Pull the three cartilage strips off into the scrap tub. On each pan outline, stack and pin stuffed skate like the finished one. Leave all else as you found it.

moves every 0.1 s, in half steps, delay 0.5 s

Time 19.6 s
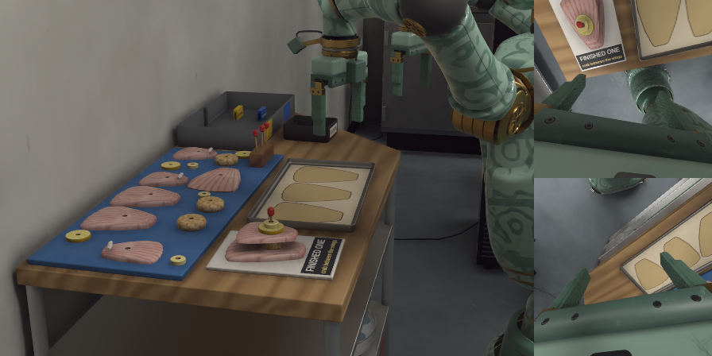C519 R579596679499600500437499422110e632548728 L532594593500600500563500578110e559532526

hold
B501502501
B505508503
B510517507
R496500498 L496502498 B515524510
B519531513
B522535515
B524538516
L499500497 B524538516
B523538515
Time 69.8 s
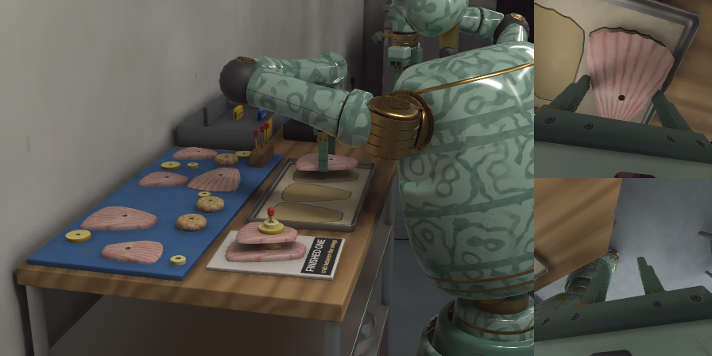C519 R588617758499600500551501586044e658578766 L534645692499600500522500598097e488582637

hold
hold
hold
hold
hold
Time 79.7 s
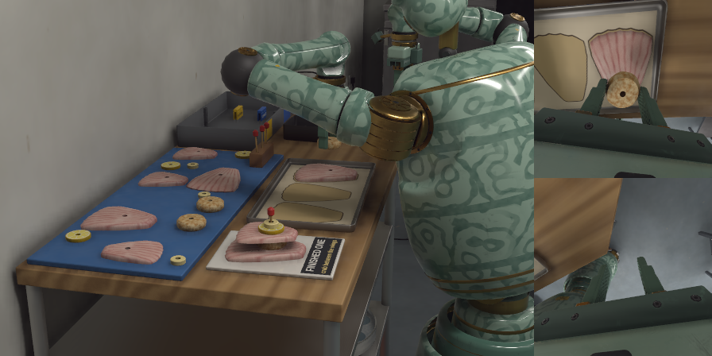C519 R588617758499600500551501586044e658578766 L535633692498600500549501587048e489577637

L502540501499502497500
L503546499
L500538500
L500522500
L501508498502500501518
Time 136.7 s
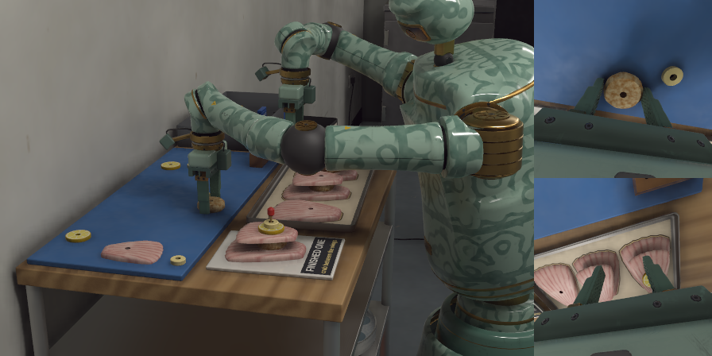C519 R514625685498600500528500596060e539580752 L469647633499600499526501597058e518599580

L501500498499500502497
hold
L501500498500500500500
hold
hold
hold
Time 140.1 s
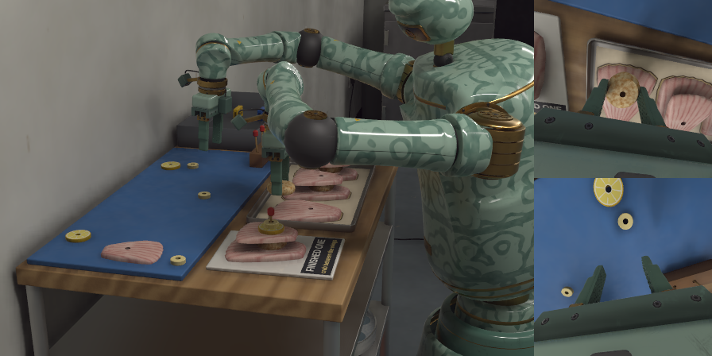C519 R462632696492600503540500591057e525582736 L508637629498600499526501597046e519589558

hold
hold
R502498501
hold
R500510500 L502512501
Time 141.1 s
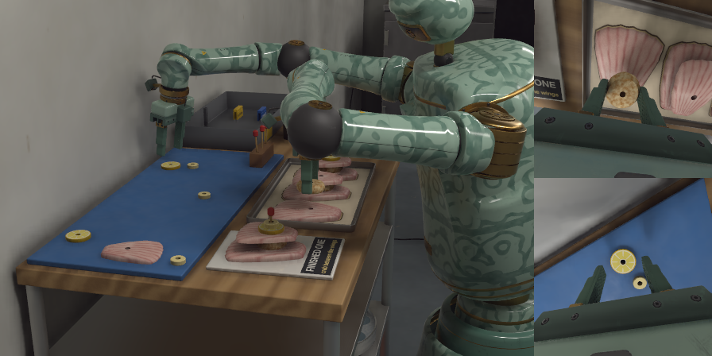C519 R439638707486599508551500586057e517587722 L521636629499600499526501597046e520585557

hold
L502500501500500500509
hold
hold
hold
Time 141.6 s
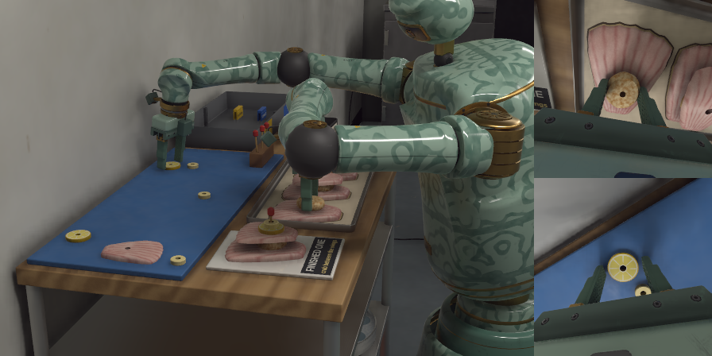C519 R439646707486599508551500586057e516591723 L521646629500600499526501597046e520594556

R502498501500500500497 L502498501500500500520
R502498501500500500496
hold
R501498498500500500497
hold
R502498501500500500497
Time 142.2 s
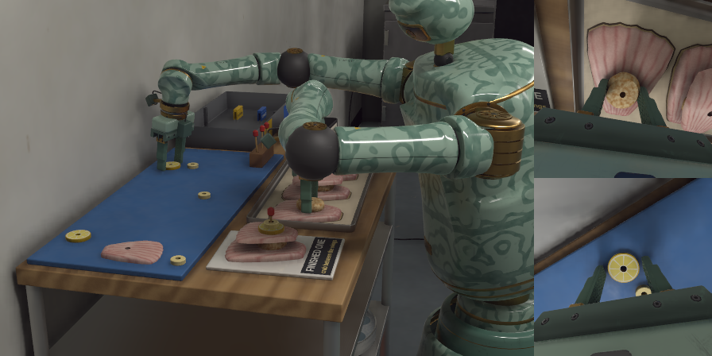C519 R439647706486599508551500586057e516592723 L521646629500600499526501597046e520594556

R502498501
R502498501499500502497
hold
R500500500500500500500
hold
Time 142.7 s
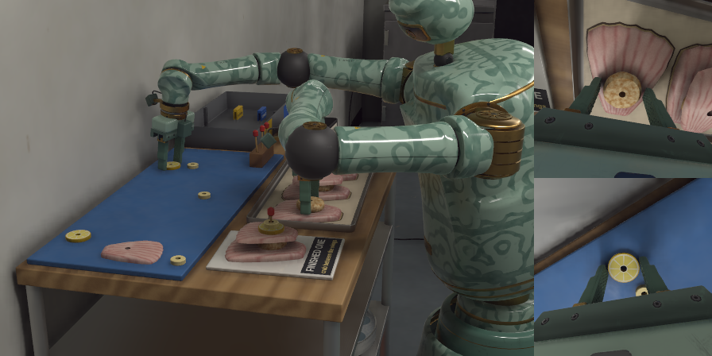C519 R439647706486599508551500586050e516592723 L521646629500600499526501597066e520594557

R501500498500500500497 L501500498
R503498499500500500496
R502498501500500500508
hold
hold
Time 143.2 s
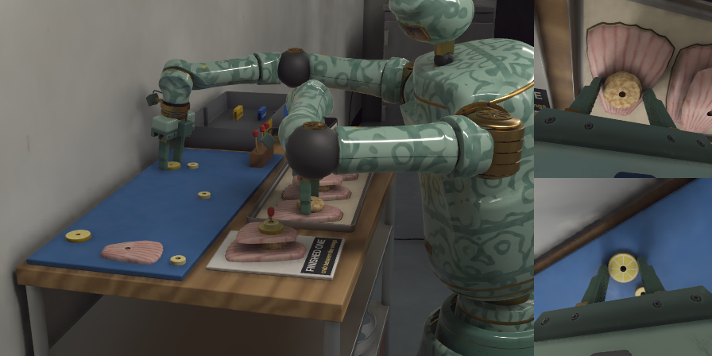C519 R439647707485599508551500586045e516592723 L521646629500600499526501597066e520594557

hold
hold
R503498499500500500509
hold
hold
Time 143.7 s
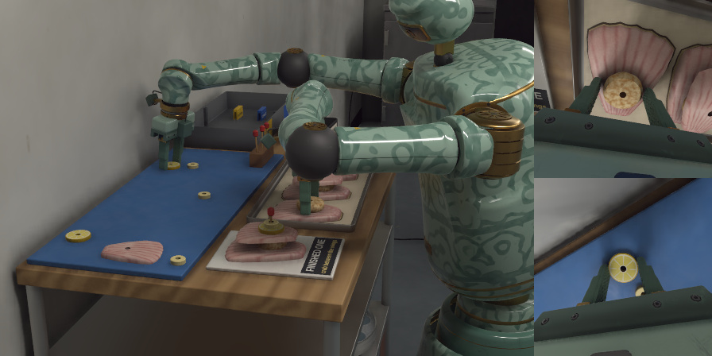C519 R439647706486599508551500586044e516592723 L521646628500600499526501597066e520594556

R500498500500500500509
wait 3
R503480499 L502480501
R508462497 L499460497
R527456490 L490450489
R548462478 L476454475499500502497
R571476467 L459468456e512492461
R590484459 L444484440500500500497
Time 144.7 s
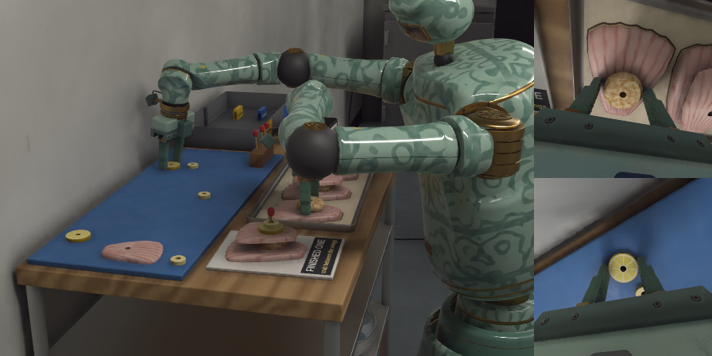C519 R439647706486599508551500586044e516592723 L521646628500600499526501597066e520594556

R605488450 L429494426
R614486446 L418494417499500502497
R618486443 L412494410
R617486445 L414492411499500502497e518520458
R618488443 L411494407
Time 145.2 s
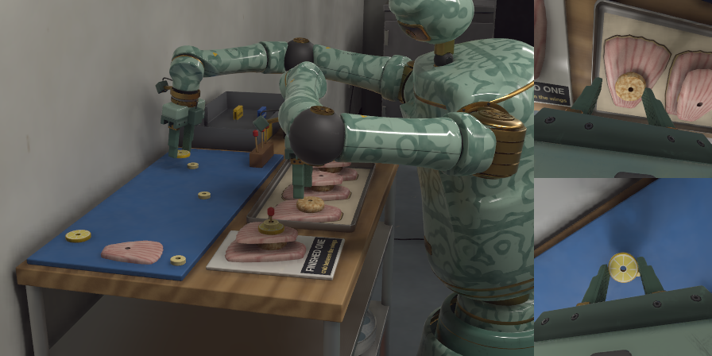C519 R448638702485599508551500586044e521586730 L515636623499600499526501597063e521587552

R615488444 L412494410499498502497
R615488444e500486496 L412492410
R618488443 L414492411499500502497
R616488442 L417494414
R612490445 L422496421499500502497
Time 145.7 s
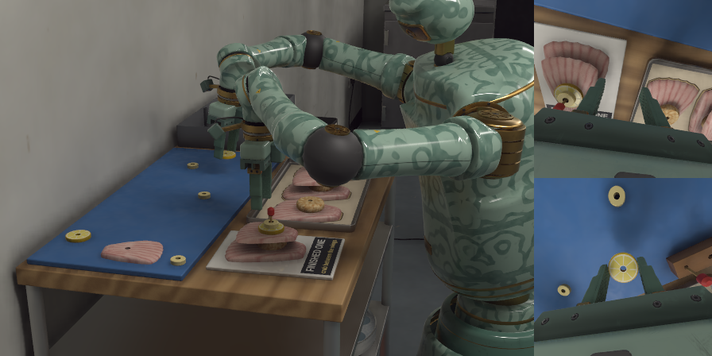C519 R477635688485598508551501586044e528584741 L494634602499600500526501597054e526591538

R604490449 L435504436
R592490455 L451512450497500501497
R567492465 L472524471
R547496476 L486530487498500504497
R524498487 L496522498
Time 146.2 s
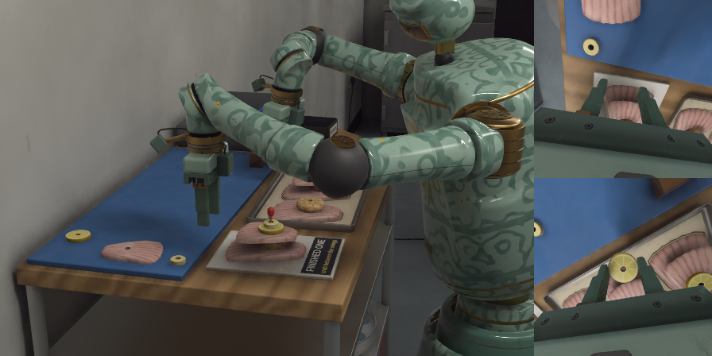C519 R507632672485599508551501586044e527581739 L471632578500600500526500597048e528594535

L499506502499500502497
hold
hold
R501518498 L501520503
R499534497 L501538503e500532500
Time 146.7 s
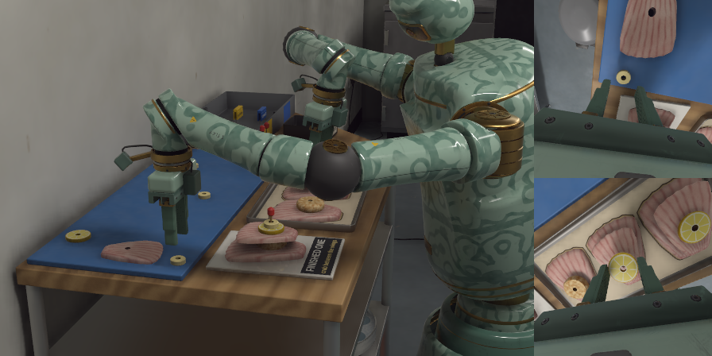C519 R527630661486599508551500586044e521579728 L460637566500600499526501597039e526597539

R499540497 L501546503501500498500
R501532498 L500538500
R503516499 L502518501
R502506501
hold
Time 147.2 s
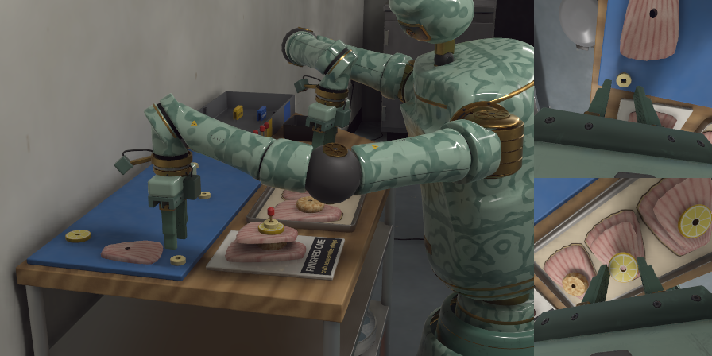C519 R528631661486599508551500586044e520580727 L460639566499600499526501597036e526598539

hold
R502498501498500499512 L500500500500500500497
hold
R502498501500500500500 L502498501
L502498501500500500497
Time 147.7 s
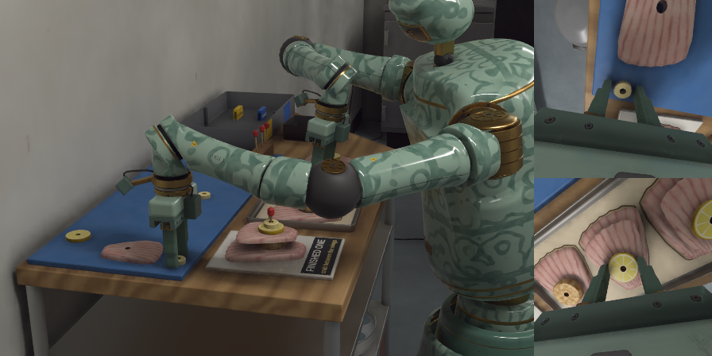C519 R528638660486599508551500586044e519585726 L460647567500600499526501597036e526604539

R501500498
L502498501500500500497
hold
R502498501 L501498498499500502497
hold
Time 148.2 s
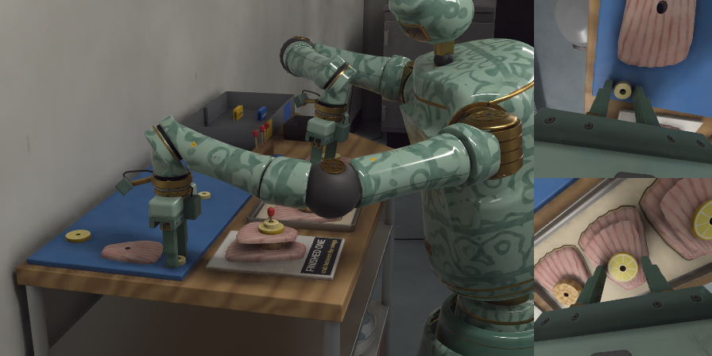C519 R528638661486599507551501586056e519585727 L460647567500600499526501597033e526604539

hold
hold
hold
hold
hold
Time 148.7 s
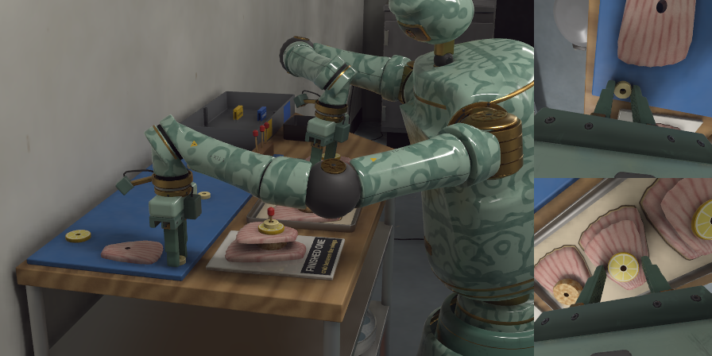C519 R528638660486599507551501586056e519585726 L460647567500600499526501597026e526604539

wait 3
R500480500 L503480504
R496462503 L506460507
R479462512 L518456522
R459474525499500497497 L533464542
R436490536497500496500 L549476565501500498500
R419502546497500496497 L563482583
R406508555497500496500 L572486596
R396510561497500496497 L576486602
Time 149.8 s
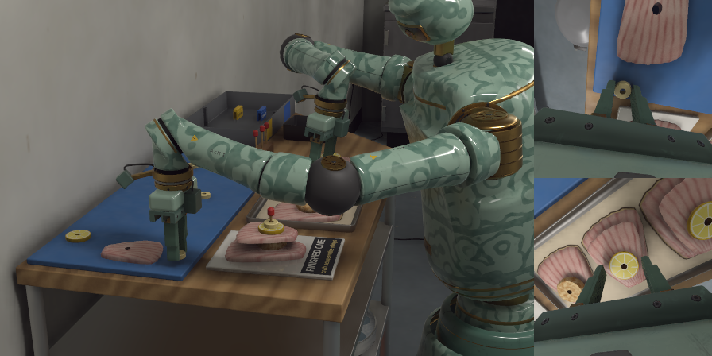C519 R527634661486599507551501586056e519582727 L460643567500600499526501597025e526602539

R393512562497500496500 L577488605
R390512563497500496497 L578488606
R388510564498500495500 L580488606e481482544
R390510563497500496497 L578486606
R390512563497500496500 L578486606
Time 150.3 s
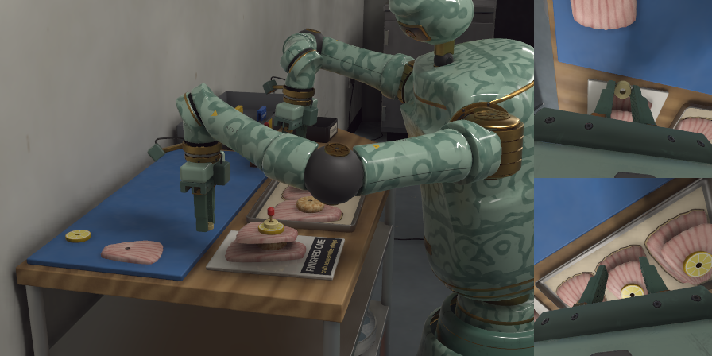C519 R509632671490599505551501586050e527582739 L473637585499600499525501597025e526597538

R392512564499500497497 L578486606
R402510558499500497500 L577486603
R412508551499500497497 L578486606e489476585
R433506539 L580486606e493478594
R456504523500500500500 L577486605e499478595
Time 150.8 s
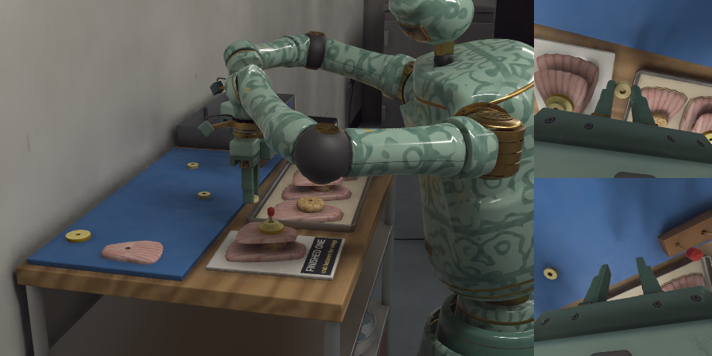C519 R480635688496600502551501586041e529585743 L493634612499600499525501597025e522591547

R480502510 L570488595
L563490583
L546492562
L530494540
L515496520
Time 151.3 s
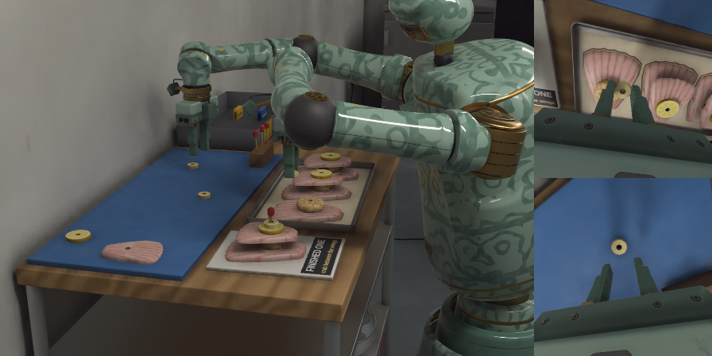C519 R457637703500600500551500586035e522585734 L513631640499600499525501597025e519583569

hold
hold
R500498500
hold
hold
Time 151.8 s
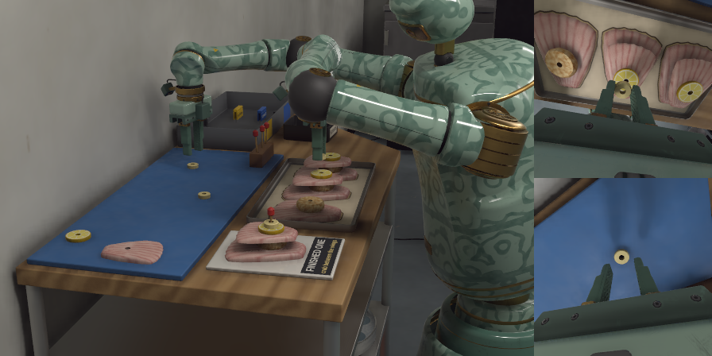C519 R454638705500600500551500586035e521586731 L527629659499600499525501597025e521578588

R501518498 L501518498
R499536497499500502500 L501536498
R499542497 L500540500e492538503
R501536498 L500532500e494530499
R503520499 L502518501e497516501
L503506499
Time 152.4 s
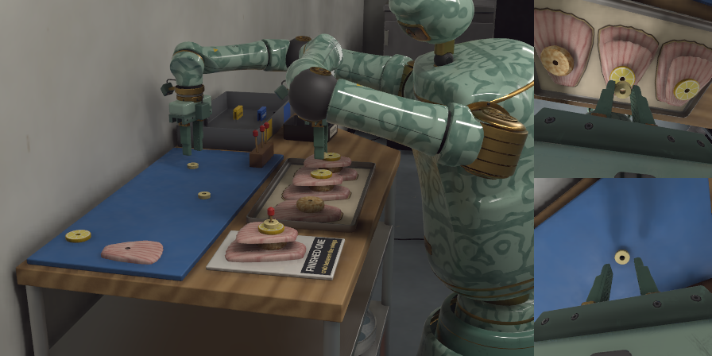C519 R454638705500600500551500586035e521586731 L528629660499600500525501597025e522578588

hold
hold
R500498500500500500497 L500498500499500502510
hold
R503498499500500500497
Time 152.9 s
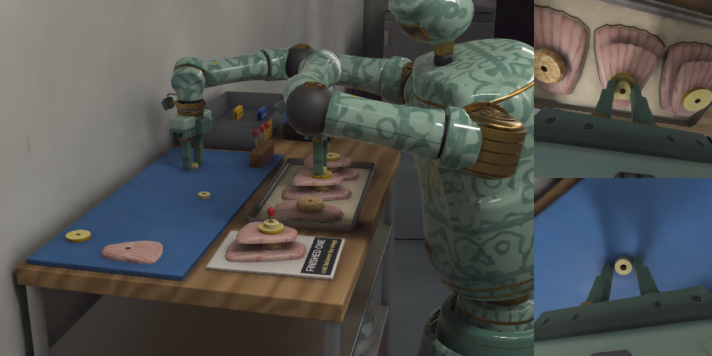C519 R454647704499600500551501586035e521591732 L528637660499600500525501597025e520584588

hold
R500498500500500500497
R500498500
R500498500500500500497
hold
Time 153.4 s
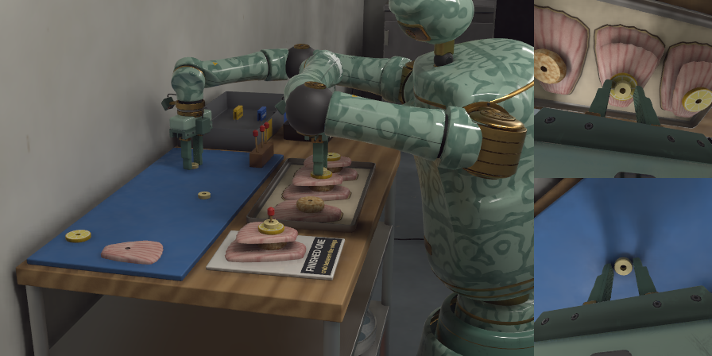C519 R453647704499600500551501586032e521591732 L528637660499600499526501597035e520584588

hold
hold
R503498499
hold
hold
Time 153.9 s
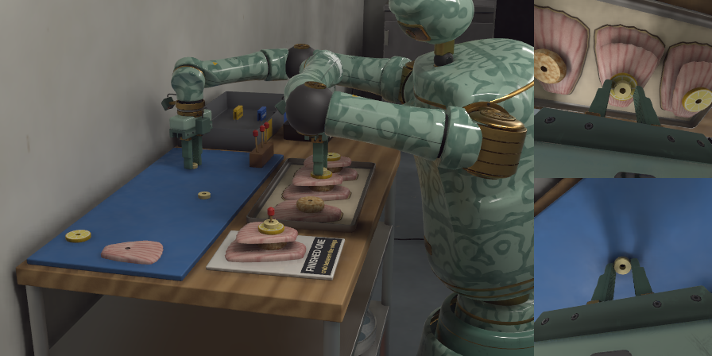C519 R453647704499600500551501586024e521591732 L528637660499600499526501597035e520584588

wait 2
R503480499 L501484498
R504458495 L499468497
R515436483 L489460486
R529422467 L477464474
R544412450 L464478459
R553410439 L454494447
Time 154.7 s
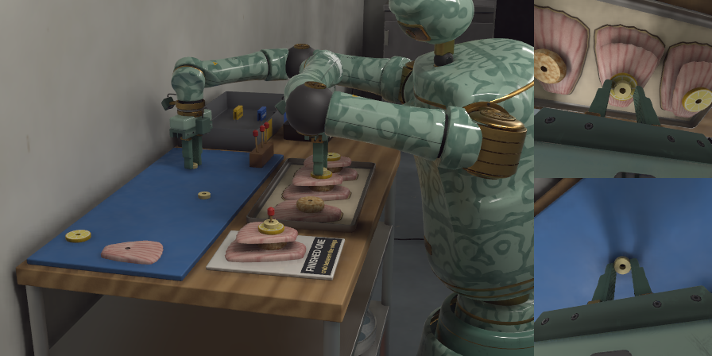C519 R454647704499600500551501586024e521591732 L528637660499600499526501597035e520584588

R552416441 L450502441e492520443
R545426446 L450502443
R535444459 L461502455500500500500
R524464474 L474500470
R513482486 L487500485
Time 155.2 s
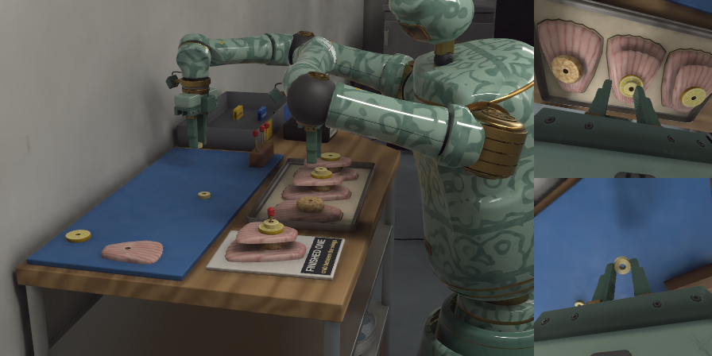C519 R459630698499600500551501586024e523581733 L523629655499600499525501597035e520579583

hold
hold
hold
B500502496
B501507483
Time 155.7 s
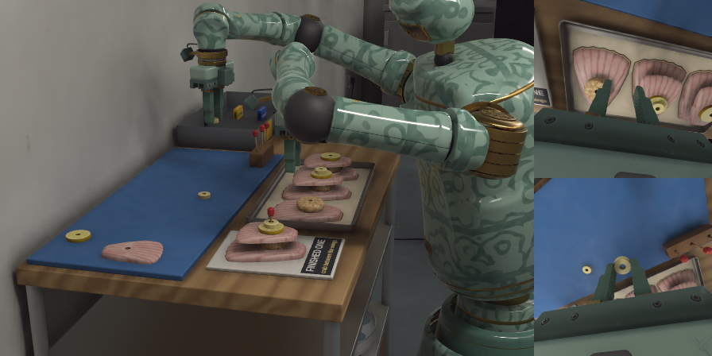C519 R469613685499600500551501586024e524572731 L512630642499600500526501597035e519583571

B503515465
B505522449
B506527440
B506528435
B506528436
